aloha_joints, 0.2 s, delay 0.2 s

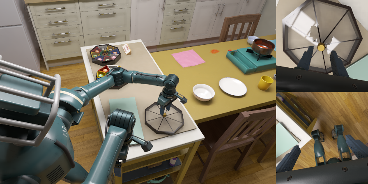R joints 125 11 -88 92 -55 98 -97, 352 21 254, 0 0 -100, 0 -100 0, 110. L joints 78 62 -63 81 82 -106 -19, 491 430 79, 0 0 -100, -58 -81 0, 41. Torso joints 259. Base. Camera 438 -337 937, -10 71 -70, 98 18 5
[1.368, 1.086, -1.102, 1.421, 1.433, -1.844, -0.326, 0.37, 2.181, 0.200, -1.527, 1.601, -0.963, 1.703, -1.685, 1.00, 0.259, 0.000, 0.000, 0.000]

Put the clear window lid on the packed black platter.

[1.347, 1.087, -1.106, 1.421, 1.427, -1.820, -0.330, 0.37, 2.181, 0.200, -1.527, 1.600, -0.963, 1.703, -1.685, 1.00, 0.259, 0.000, 0.000, 0.000]
